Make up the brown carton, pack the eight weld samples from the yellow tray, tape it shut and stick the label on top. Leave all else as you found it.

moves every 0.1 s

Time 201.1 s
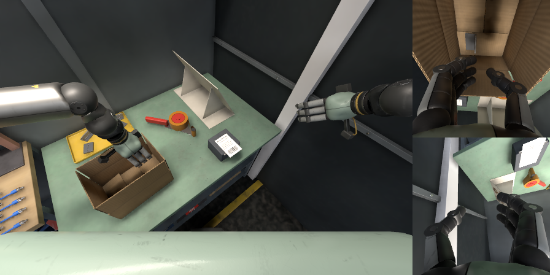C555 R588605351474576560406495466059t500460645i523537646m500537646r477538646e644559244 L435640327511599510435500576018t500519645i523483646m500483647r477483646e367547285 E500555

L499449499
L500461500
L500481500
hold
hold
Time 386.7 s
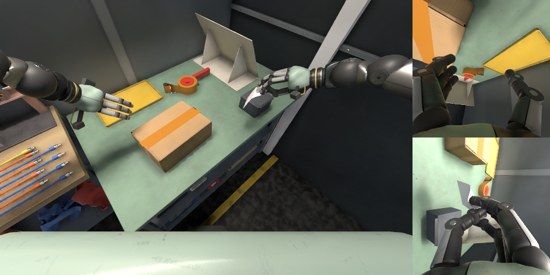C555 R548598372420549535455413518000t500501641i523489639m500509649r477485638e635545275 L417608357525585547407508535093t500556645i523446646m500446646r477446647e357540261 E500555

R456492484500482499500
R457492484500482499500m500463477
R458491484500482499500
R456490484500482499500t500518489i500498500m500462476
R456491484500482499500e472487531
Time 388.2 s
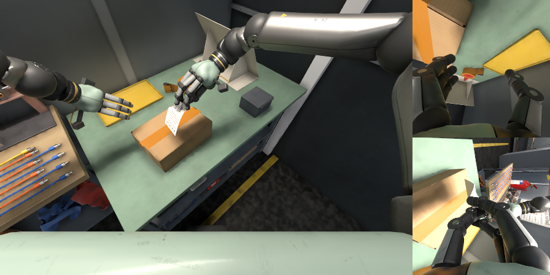C556 R477593345431554451457416469000t500500644i523485638m500510650r477484637e581533317 L417608357525585547407509535093t500556645i523446646m500446646r477446647e357540261 E500555

R460510484500484499500
R475506489500490499500
hold
Rt500518489m500460473
hold
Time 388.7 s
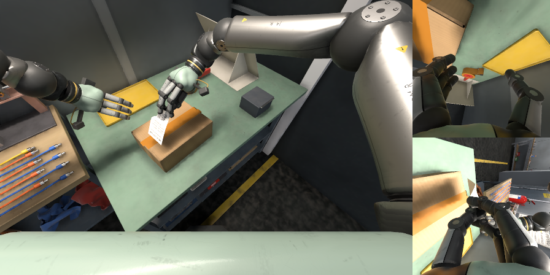C555 R466596341440554441461416462000t500500644i523485638m500510650r477484637e566533320 L417608357525585547407509535093t500556645i523446646m500446646r477446647e358540261 E500555

R501499499
hold
R499500499
hold
hold
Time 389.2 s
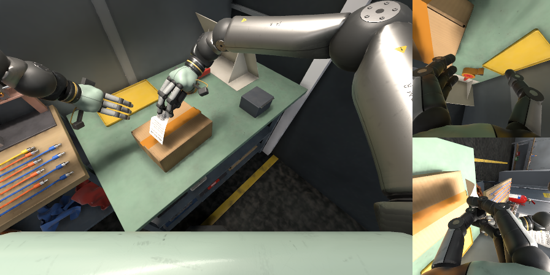C556 R466596341440554442461416462000t500500644i523485638m500510650r477484637e566534320 L417608357526584547407509535093t500556645i523446646m500446646r477446647e357540261 E500555

R502499499
Rt500517489m500459472
hold
R500506501
R498517505501500499500
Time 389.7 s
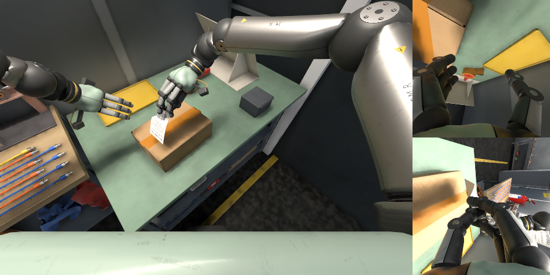C555 R465597342440554442461416462000t500499644i523485638m500510649r477484637e565534321 L417608357525584547407509535093t500556645i523446646m500446646r477446647e357540261 E500555

R498522506502500498500
R501521505
R508518507502500498500
R516518512503500497500
R520520517504500496500
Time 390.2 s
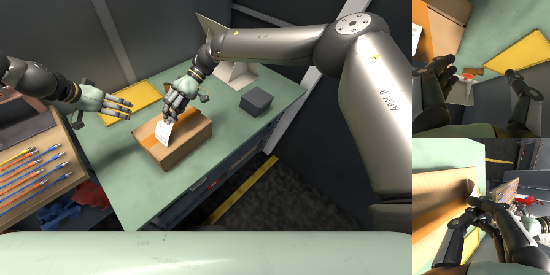C555 R468608347442559444458419459000t500499644i523485638m500510649r477484637e561538322 L417608357525585547407509535093t500556645i523446646m500446646r477446647e357540261 E500555

R519525516506500495500
R515528513507500494500
R510527508507500493500
R507521504505500495500
R504509501
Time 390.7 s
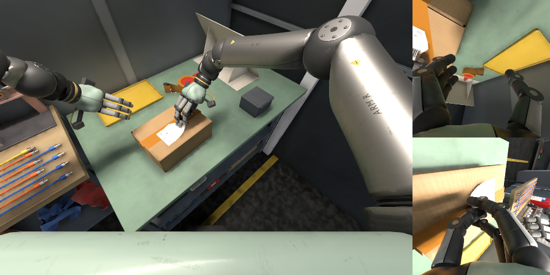C555 R475621353448569450451428451000t500501643i523485638m500511649r477484637e556539322 L417608357525584547407509535093t500556645i523446646m500446646r477446647e357540261 E500555

R503506500501501498500
Rt500514492
hold
Rt500510495m500476489
Rt500499500m500499500
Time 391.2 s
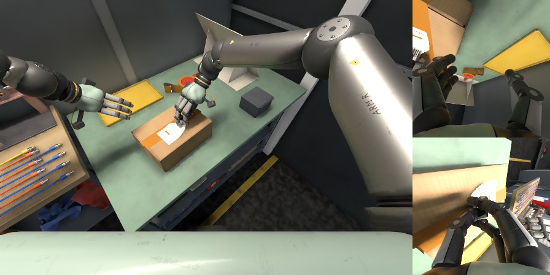C555 R475622354449570451450429451000t500502643i523485638m500513650r477484637e556538322 L417608357525584547407509535093t500556645i523446646m500446646r477446647e357540262 E500555

Ri500501500m500499500r500501500
Rm500499499
Rt500495501i500502500r500502500
Rt500494502i500503501r500504501
Rt500488504i500515506m500496497r500514506
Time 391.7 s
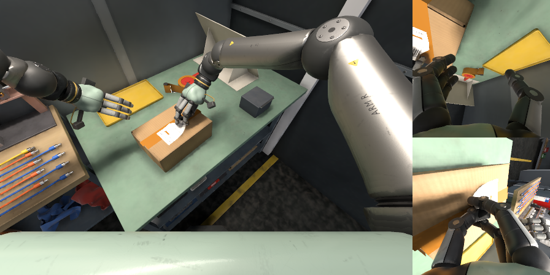C555 R475623353449571451449429451000t500504640i523486638m500517650r477485637e556539322 L417608357525584547407509535093t500556645i523446646m500446646r477446647e357540261 E500555

Rt500481505i500520507m500498496r500520508
Rt500473505i500525506m500501495r500521506
Rt500481503i500518504m500502496r500518505
Rt500492500i500511502m500501497r500514503
Rt500501499m500500498r500508502
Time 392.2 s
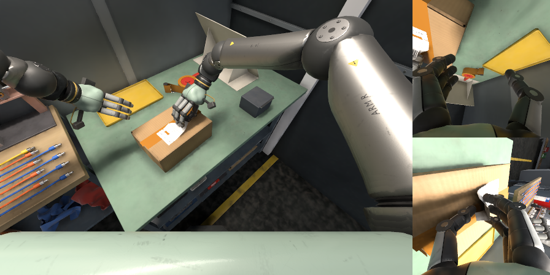C556 R475623353449571451449429451020t500481645i523513646m500519645r477511646e556539322 L417608357525585547407509535093t500556645i523446646m500446646r477446647e357540261 E500555

R504498501r500504500
R508498506m500499500
R513498511m500499501
R517498514
R516490512503500498500m500498501
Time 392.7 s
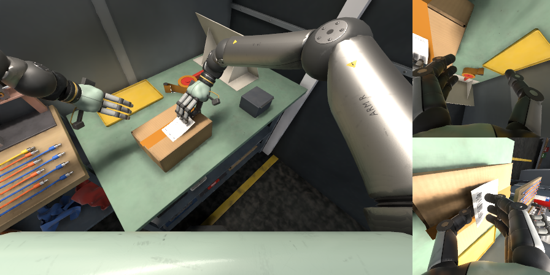C556 R480623358449571451449429451018t500483645i523515646m500519645r477515646e556539322 L417608357525584547407509535093t500556645i523446646m500446646r477446647e357540261 E500555

R510477507507500493500m500498501
R504476502508500492500m500497501
R501487499
hold
hold
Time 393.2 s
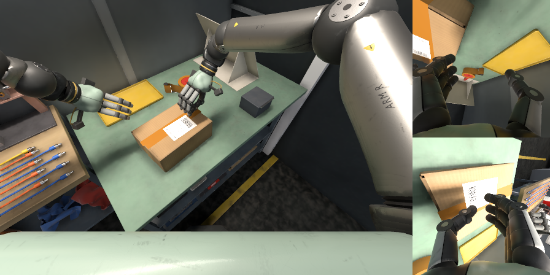C555 R483615361455579457443438445015t500483645i523515646m500516647r477515646e556530320 L417607357526584547407509535093t500556645i523446646m500446646r477446647e358540261 E500555

hold
hold
hold
R502498497
R502498497
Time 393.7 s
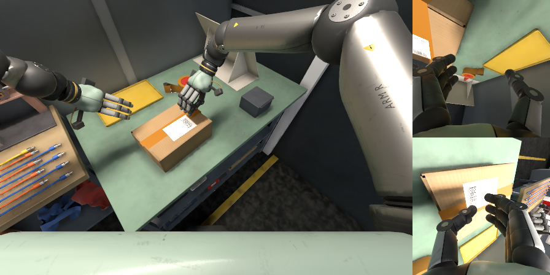C555 R483615360455579457444438445015t500483645i523515646m500515647r477515646e556530320 L417608357525584547407509535093t500556645i523446646m500446646r477446647e357540261 E500555

hold
hold
hold
R498496493505500495500t500497500i500504500m500503500r500503500e493484495
R495493488510500490500t500493500i500507500m500507500r500507500
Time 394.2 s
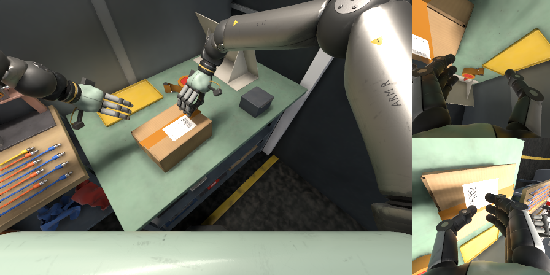C556 R482614359459583461441444443017t500482645i523517646m500517647r477517646e555527319 L417608356525585547407509535093t500556645i523446646m500446646r477446647e357540261 E500555

R493490485512500488500t500490500i500510500m500510500r500510500
R493491485512500488500t500488500i500511500m500511500r500511500e483475489
R494492486512500487500t500488500i500512500m500512500r500512500e481478489
R494494488511500488500t500488500i500512500m500512500r500512500e477480488
R493498490511501488500t500490500i500510500m500510500r500510500e474485488
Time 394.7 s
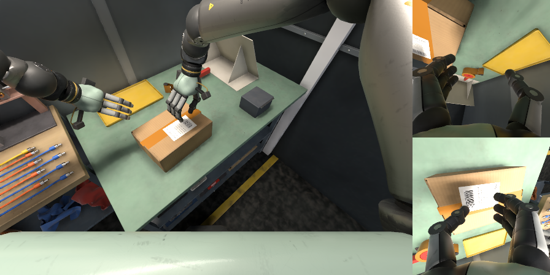C555 R479611353480596481431472434049t500466645i523533647m500533647r477533646e547511312 L417608357525585547407509535093t500556645i523446646m500446646r477446647e357540261 E500555

R492501491511501488500e472492490
R491503492512501488500e471497492
R491506494512501488500e469502493
R491507495511502488500e466506493
R491509495511502488500e467510494
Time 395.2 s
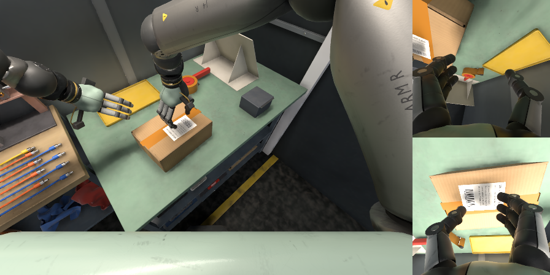C555 R474615351502600502426503433058t500462645i523537647m500537647r477537646e533509308 L417608357525584547407509535093t500556645i523446646m500446646r477446647e358540261 E500555

R495517496507501492500e478517501
R499524498e492523508
R502524500e499525511
R503518499e501521510
R502510498e500513506
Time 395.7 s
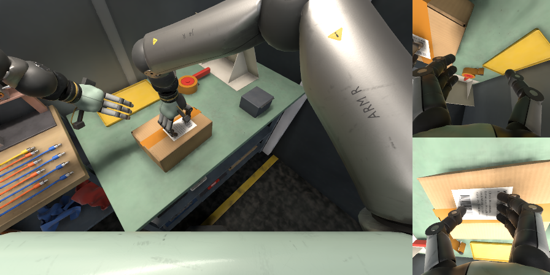C556 R473626350507600506426509433058t500461645i523537646m500537646r477537646e528520311 L417608357525585547407509535093t500556645i523446646m500446646r477446647e358540261 E500555

R502501499e499506502
R505490502e504502502
R509483506e508499502
R511495509
R510513507
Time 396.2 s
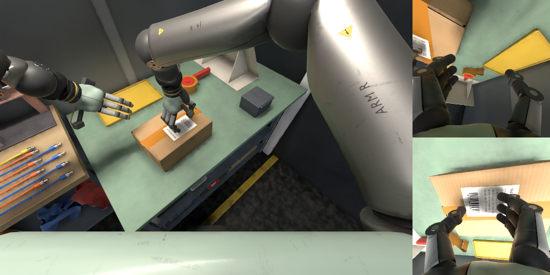C555 R476623353507600506426509433058t500461645i523537647m500538647r477537646e532520313 L417607357525585547407509535093t500556645i523446646m500446646r477446647e357540261 E500555

R507514504
R503502501
R506490503
R510482506
R511495507
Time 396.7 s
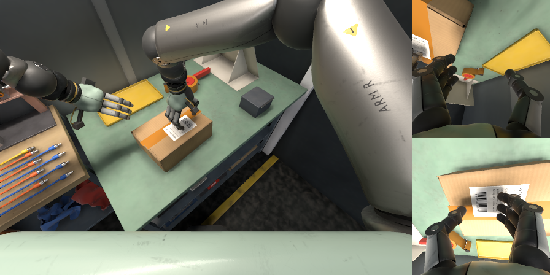C555 R480621356507600506426509433059t500461645i523538646m500538647r477537646e534520313 L417607357526584547407509535093t500556645i523446646m500446646r477446647e358540261 E500555

R510513507
R506514504
R503503501
R506490503
R510482506
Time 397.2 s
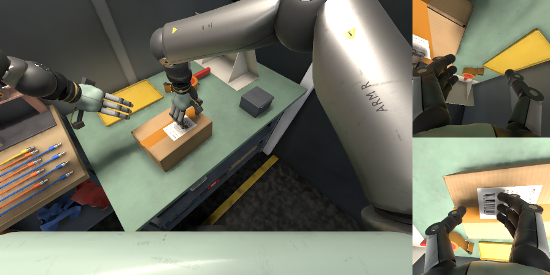C555 R483623359507600506426509433059t500461645i523538646m500538647r477537646e536522314 L417608357526585547407509535093t500556645i523446646m500446646r477446647e358540261 E500555

R511495507
R510513507
R506514504
R503503502
R505490503
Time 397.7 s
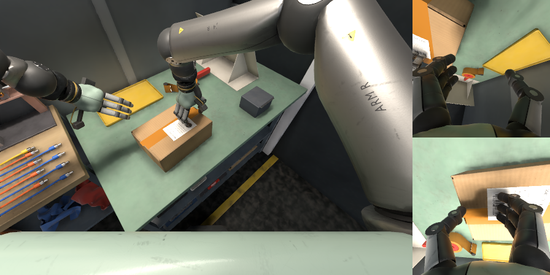C555 R486625362507600505426509433059t500461645i523538646m500538646r477537646e537523315 L417607357525584547407509535093t500556645i523446646m500446646r477446647e358540261 E500555

R509482506
R511494507
R511513506
R507514504
R504503502
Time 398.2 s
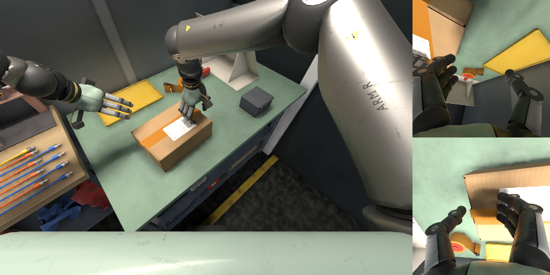C555 R490625366507600505426509433059t500461645i523538646m500538646r477537646e539523316 L417607357525584547407509535093t500556645i523446646m500446646r477446647e357540261 E500555

R506490503e502500501
R509480505
R507483504
hold
hold
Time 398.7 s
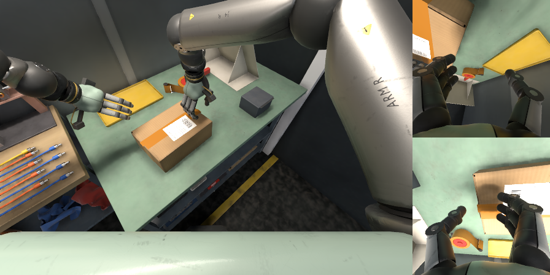C555 R492620368507600506426509433059t500461645i523538646m500538647r477537646e541521316 L417608357525584547407509535093t500556645i523446646m500446646r477446647e357540261 E500555

hold
hold
hold
R502500499
hold
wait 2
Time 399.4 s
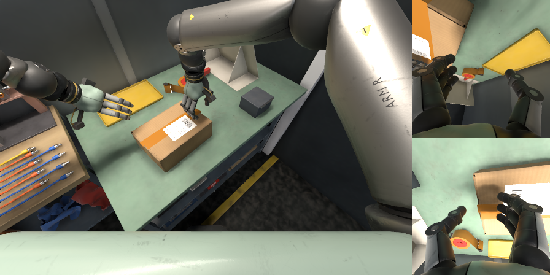C555 R492620368507600506426509433059t500461645i523538646m500538647r477537646e541521316 L417608357525584547407509535093t500556645i523446646m500446646r477446647e357540261 E500555

R502479499t500496499i500503500m500503500r500503500
R505460497t500493499i500507500m500506500r500507500
R515458493t500490500i500510500m500510500r500510500
R525467488t500488500i500511500m500511500r500511500
R534471486t500488500i500511500m500511500r500511500
